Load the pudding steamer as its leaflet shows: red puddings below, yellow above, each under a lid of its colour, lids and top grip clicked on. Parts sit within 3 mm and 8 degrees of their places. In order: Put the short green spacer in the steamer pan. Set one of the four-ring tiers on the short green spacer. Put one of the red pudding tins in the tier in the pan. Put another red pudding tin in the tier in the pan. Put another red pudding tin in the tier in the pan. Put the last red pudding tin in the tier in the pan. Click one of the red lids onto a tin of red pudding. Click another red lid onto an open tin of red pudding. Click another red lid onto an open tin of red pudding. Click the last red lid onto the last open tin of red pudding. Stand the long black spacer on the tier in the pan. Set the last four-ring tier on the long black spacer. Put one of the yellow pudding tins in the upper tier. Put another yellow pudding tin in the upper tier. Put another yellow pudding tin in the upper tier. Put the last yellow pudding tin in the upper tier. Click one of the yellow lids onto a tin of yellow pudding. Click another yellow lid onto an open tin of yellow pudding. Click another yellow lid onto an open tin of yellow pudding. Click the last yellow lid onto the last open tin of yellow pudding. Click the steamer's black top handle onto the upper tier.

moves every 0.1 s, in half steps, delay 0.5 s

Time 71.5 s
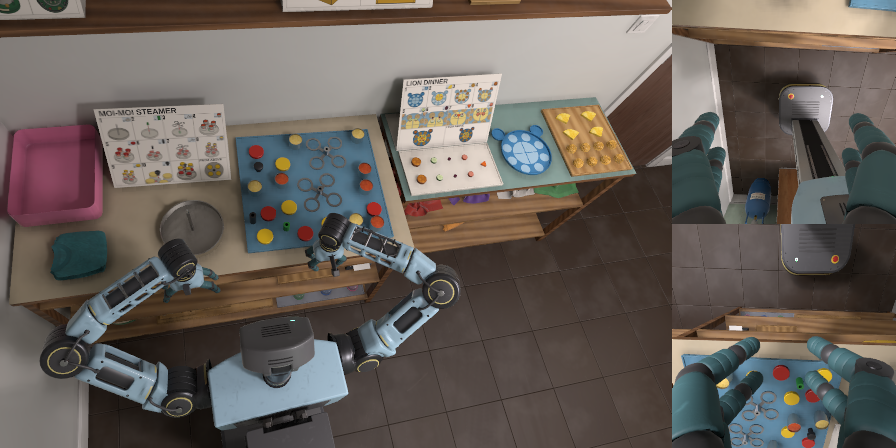C564 R539829378500600500403500475042t519471631i519529631m481529631r481471631e607772343 L448816348500600500597500525112t519566631i519434631m481434631r481566631e394779297

hold
R504498502501502502500
R515494511503508503500
R533490527506518508500e523512483
R553486541509526511500e536520472
R574486553510536515500e547530463
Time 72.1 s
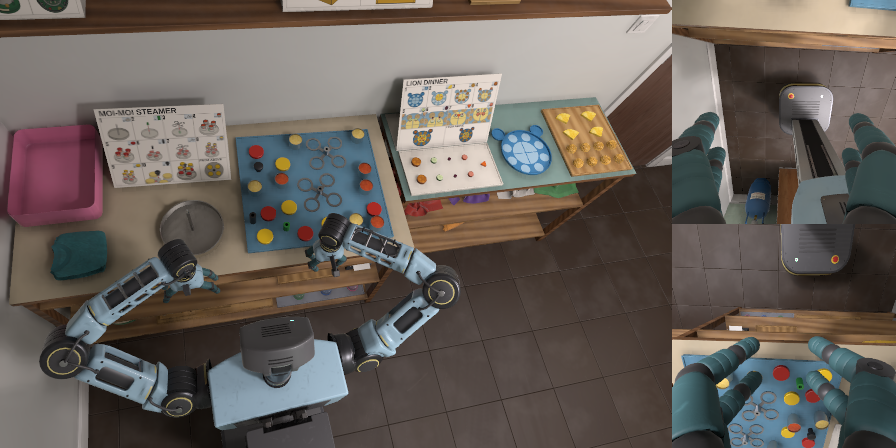C564 R539829378500600500403500475043t519471631i519530631m481530631r481470631e607772343 L448815347500600500597500525112t519566631i519434631m481434631r481566631e394779297

R590490560511542519500e557546459
R605496566512548524500e563562457
R614510566510552528500e565580459
R612530565506552532500e561596467
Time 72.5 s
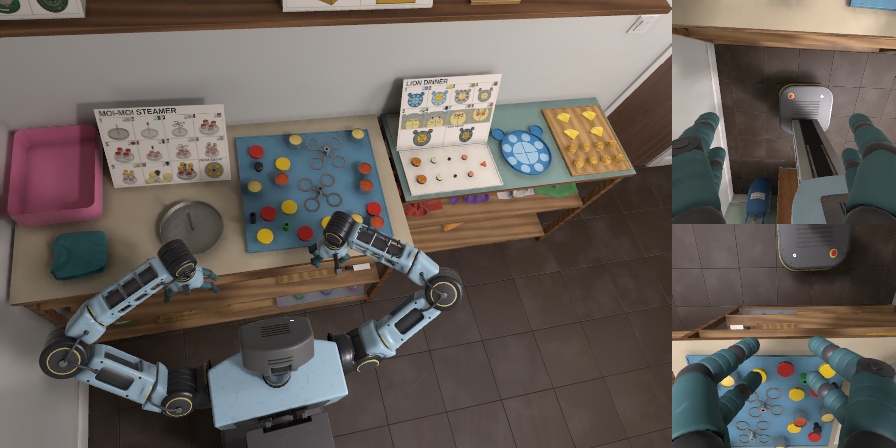C564 R543828382496600503402497483043t519471631i519530631m481530631r481470631e610774340 L447815347500600500597500525112t519566631i519434631m481434631r481566631e394779297

R600552560501548533500e551612480
R575576557497542534500e539622496
R539598556493534532500e522632520
R495614556488522529500e503634544
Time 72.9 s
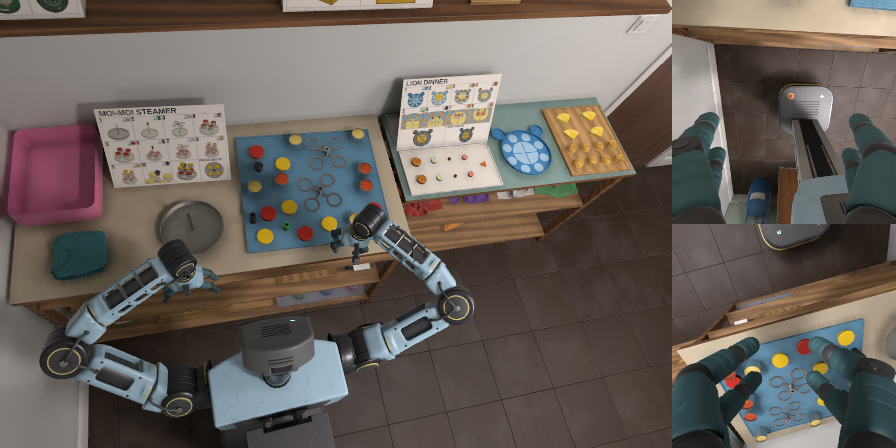C564 R559827394484598511402483509043t519471631i519530631m481530631r481470631e621784333 L448815347500600500597500525112t519566631i519434631m481434631r481566631e394780297

R449620554487510522500e478626571
R403618550489498515500e457614586
R366604545491488505500e436586604
R339586539496478495500e418558614
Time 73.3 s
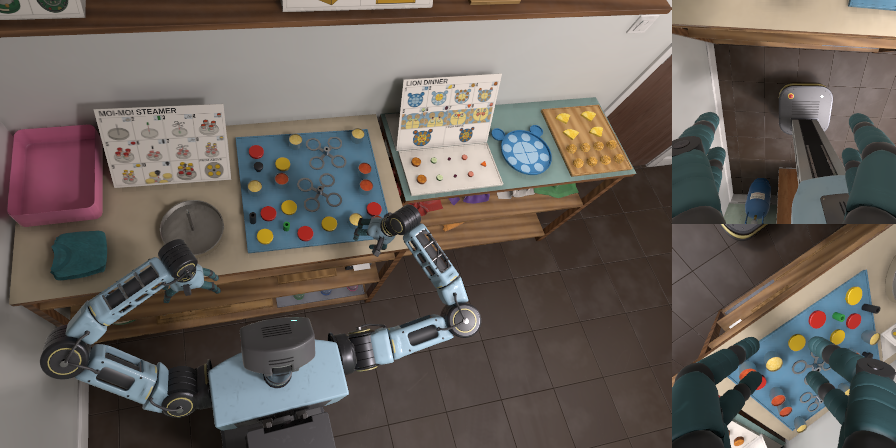C564 R574838405466593516414463534043t519471631i519530631m481530631r481470631e629805331 L448815347500600500597500525112t519566631i519434631m481434631r481566631e394780297

R330566531503472485500e405532614
R332550524512468474500e397502610
R345534518520468468500e393480600
R367520516526470462500e393462587
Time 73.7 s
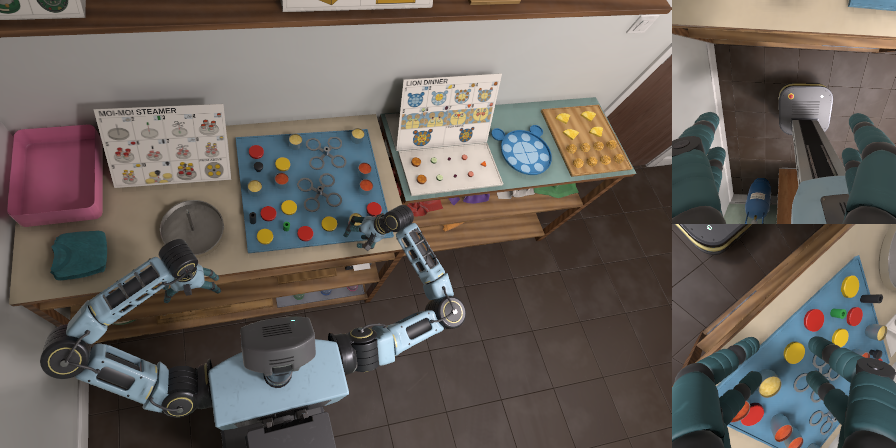C564 R561858414456589509419456539043t519471631i519530631m481530631r481470631e623826345 L448815347500600500597500525112t519566631i519434631m481434631r481566631e394780297

R391508516530472461500e399448572
R415498520532476460500e410444555
R437492522532480463500e420440541 Le501500502
R456486522530484467500e434446530
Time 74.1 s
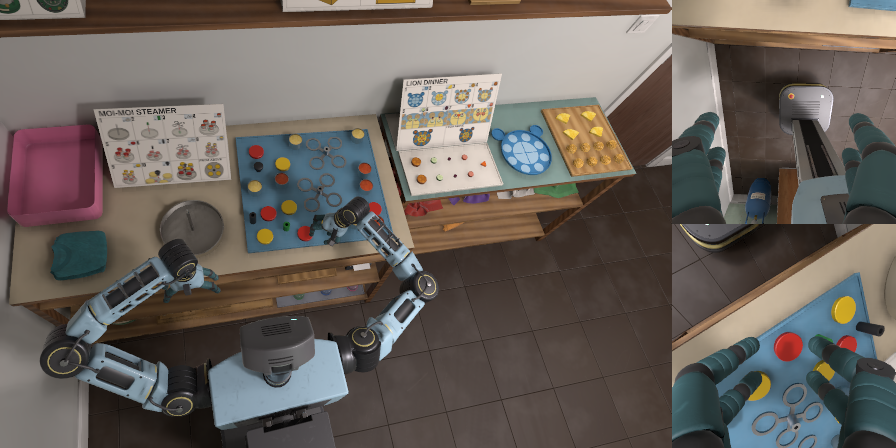C564 R533869419466594505409466522043t519471631i519530631m481530631r481470631e606828364 L448815347500600500597500525112t519566631i519434631m481434631r481566631e394779297

R471486519525488474500e449452520 Le500500500
R483486514520492480500e461466512
R492490509514496488500e477480507
R495494504
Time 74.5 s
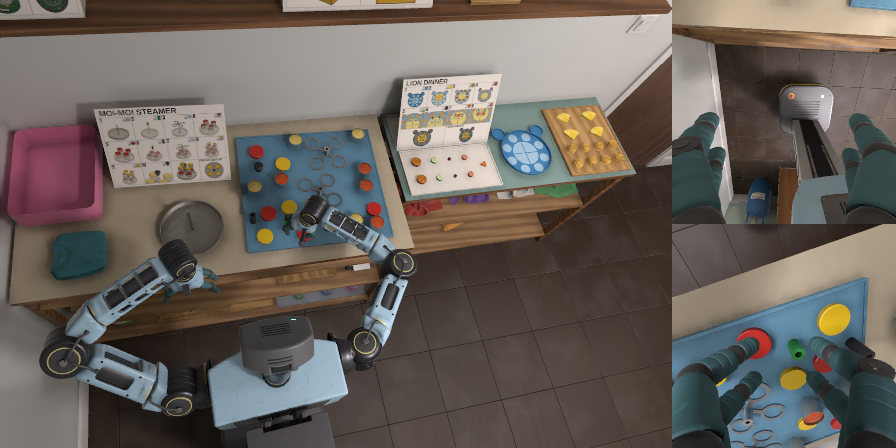C564 R517870423487598517401486504043t519471631i519530631m481530631r481470631e590820374 L447815347500600500597500525112t519566631i519434631m481434631r481566631e394779297

hold
hold
hold
R495518507501500502500
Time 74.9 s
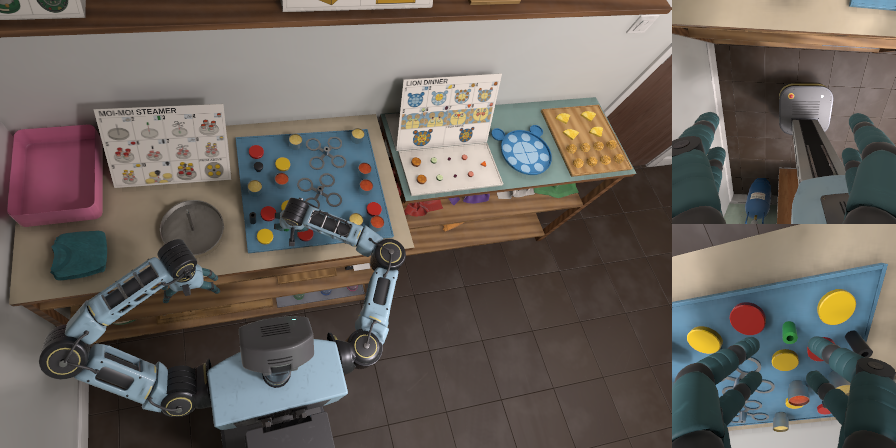C564 R513868426499596529400500497043t519471631i519530631m481530631r481470631e583813377 L447815347500600500597500525112t519566631i519434631m481434631r481566631e394780296

R492536515504502502500
R488550523
R488550526506504500500
R491536518
hold
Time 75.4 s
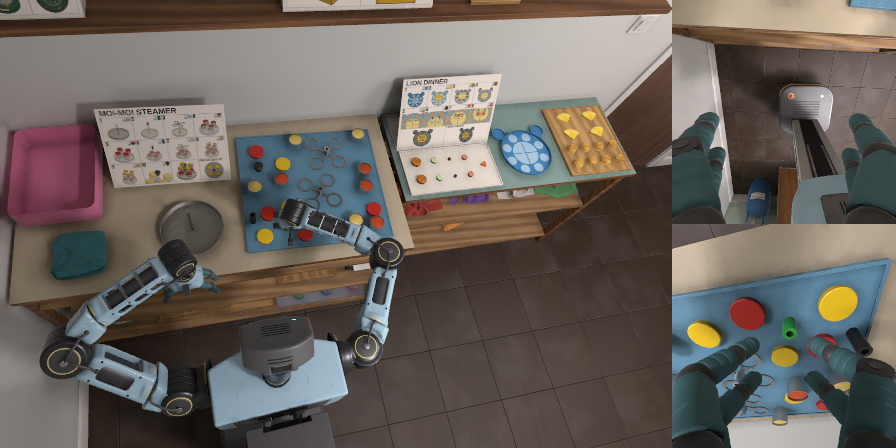C564 R512868426499595530400500497043t519471631i519530631m481530631r481470631e582813377 L448815347500600500597500525112t519566631i519434631m481434631r481566631e394779296

hold
hold
hold
hold
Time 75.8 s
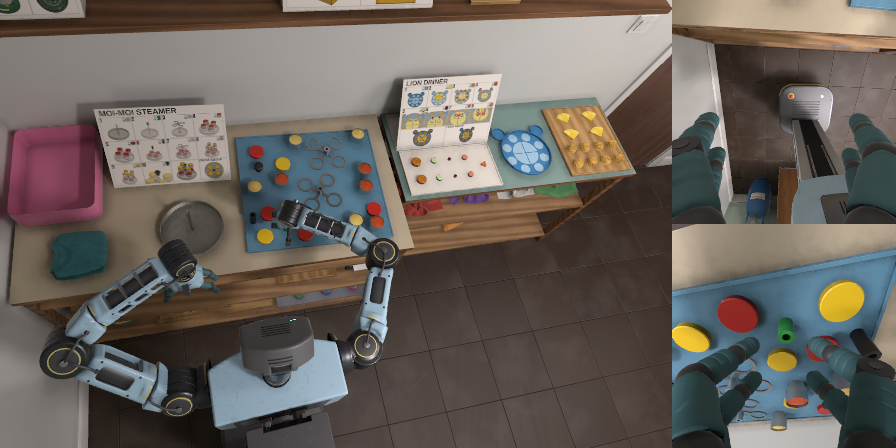C564 R510876431499595532400500498043t519471631i519530631m481530631r481470631e578817378 L447815347500600500597500525112t519566631i519434631m481434631r481566631e394779296

hold
hold
R502498499
hold
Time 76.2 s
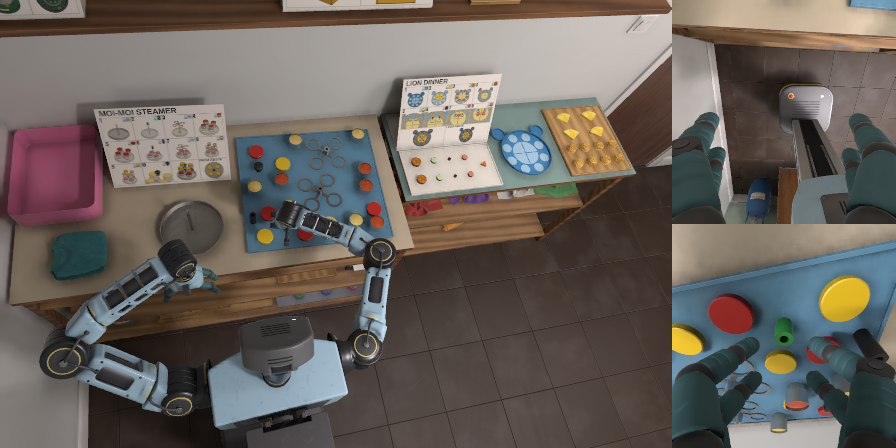C564 R510877431499594533400500499043t519471631i519530631m481530631r481470631e578817378 L448815347500600500597500525112t519566631i519434631m481434631r481566631e394779296

hold
R500522497
R500548494
R500564494
R502564496
R502552499e490520501
R500542497e494510500
R500530497e494510500
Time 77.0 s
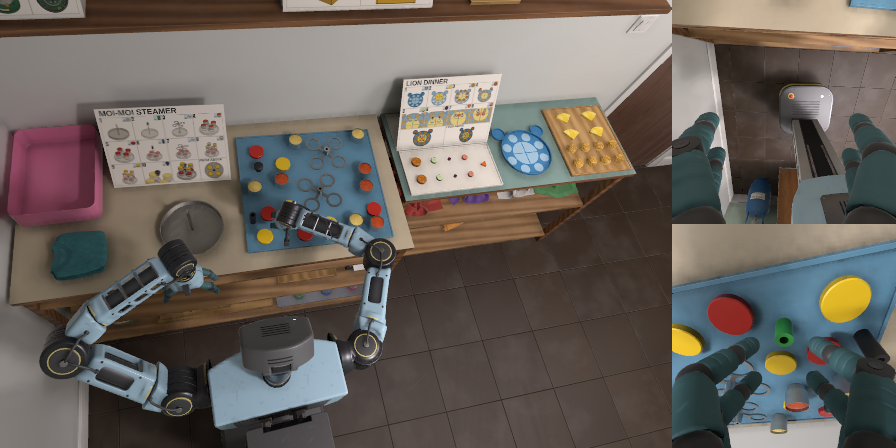C564 R510880431499594533400500499043t519471631i519530631m481530631r481470631e578818378 L447815347500600500597500525112t519566631i519434631m481434631r481566631e394779296

R500520497e493510501
R502510499
R502504499
hold
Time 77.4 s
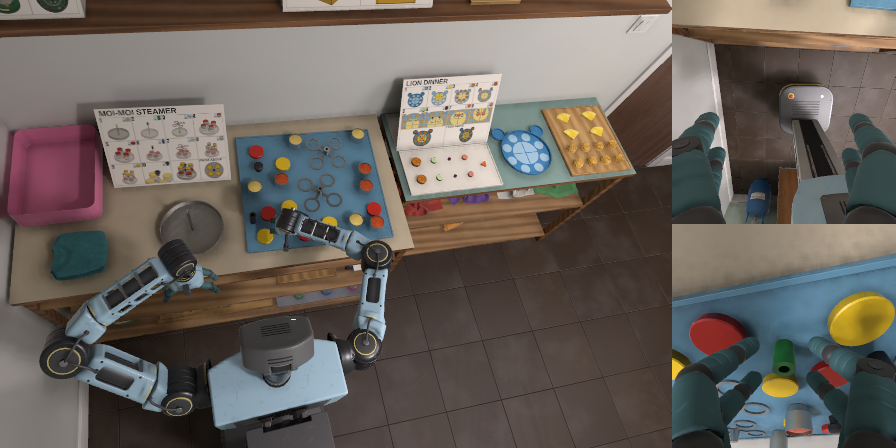C564 R510891431499594533400500499043t519471631i519530631m481530631r481470631e577822378 L448815347500600500597500525112t519566631i519434631m481434631r481566631e394779296

hold
Rm500491500r500509500
Rm500487500r500513500
Rm500482495r500518495
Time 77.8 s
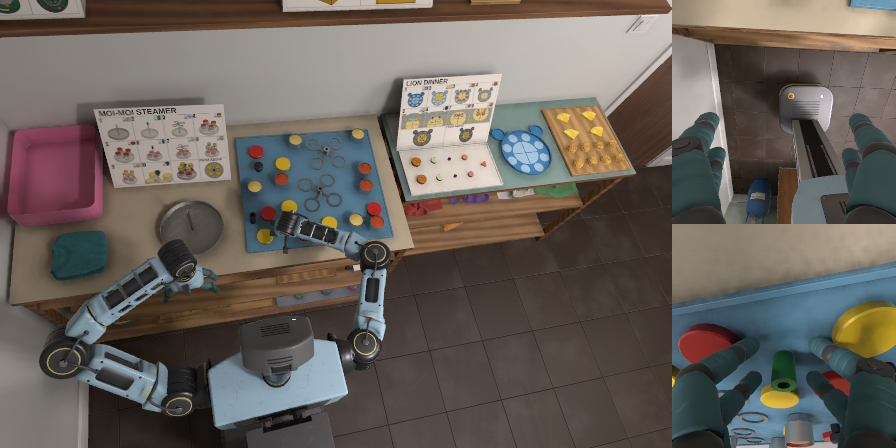C564 R510893431499594533400500499043t519471631i519530631m481530631r481470631e576823378 L447815347500600500597500525112t519566631i519434631m481434631r481566631e394779296

Rm500482494r500518494
Rm500482493r500518493
Rm500483493r500517493
Rm500483493r500517493
hold
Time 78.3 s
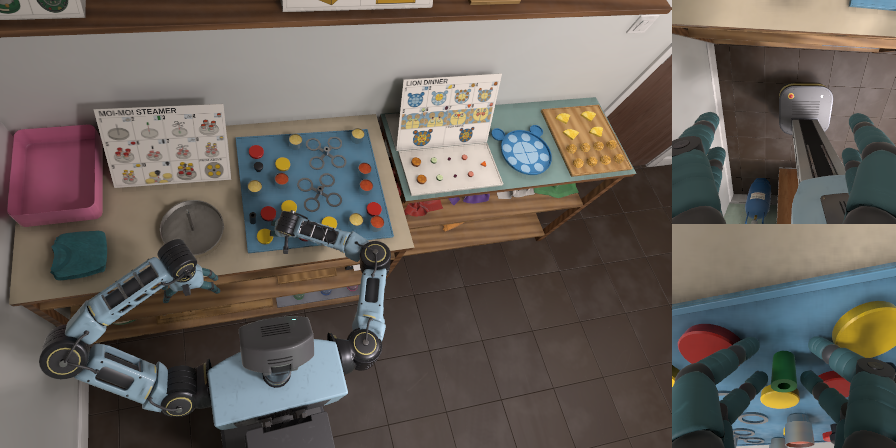C564 R510893431499594533400500499043t519471631i519530631m481519631r481481631e577823378 L447815347500600500597500525112t519566631i519434631m481434631r481566631e394779296

hold
R504470492500498500500
R507438486500494500500
R513406478500490500500
R520392468500486500500
R526388457499480498500e551450486 Le501498502
R530388449499476498500e557452481
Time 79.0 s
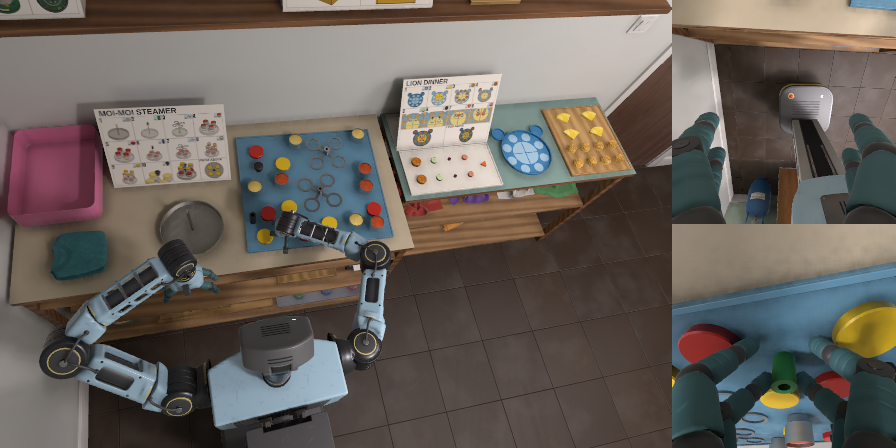C564 R510893431499594533400500498043t519471631i519530631m481517630r481483630e577823378 L447815347500600500597500525112t519566631i519434631m481434631r481566631e394779296

R533392443499474498500e554454478
R532396442500474500500e556460474
R530404446499474498500
R527418454499478498500
